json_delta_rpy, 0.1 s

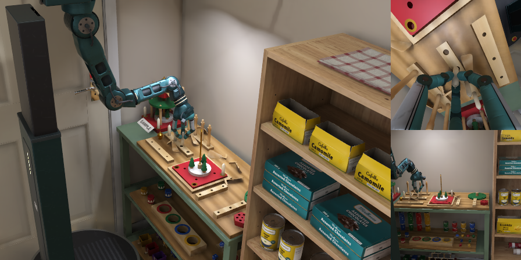R 483 -53 93, 0 1 -100, -52 86 1, 9, tips 0 -13 152, 10 6 152, -11 6 152. Base. Camera -426 -1694 1193, 44 75 -50, 87 -49 4

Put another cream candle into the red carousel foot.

{"arm": {"position": {"x": 6.6, "y": -24.7, "z": 1.1}, "rotation": {"roll": 0.3, "pitch": 0.8, "yaw": -5.0}, "grip": 0.00}}
